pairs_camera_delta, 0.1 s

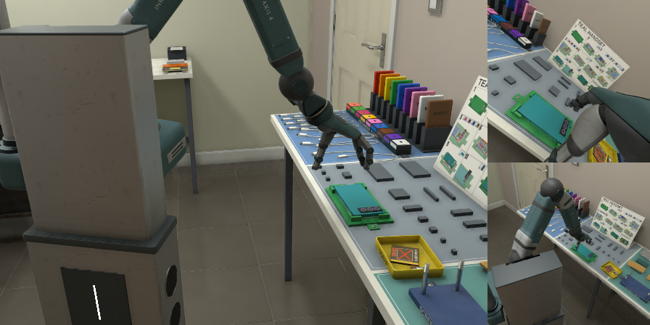R 231 4 1135, 3 90 43, 100 -5 6, 96, tips 15 -12 123, 21 104 125, 4 106 125. Base. Camera 573, -3 -92 -38

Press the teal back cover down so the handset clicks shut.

position x=-4 y=-4 z=-5 rotation rx=+0.0 ry=+0.3 rz=+0.0 thumb thumb_x=+0 thumb_y=+0 thumb_z=+0 index index_x=+0 index_y=+2 index_z=+0 middle middle_x=+0 middle_y=+0 middle_z=+0 | base forward=+0 left=+0 turn_left=+0.0
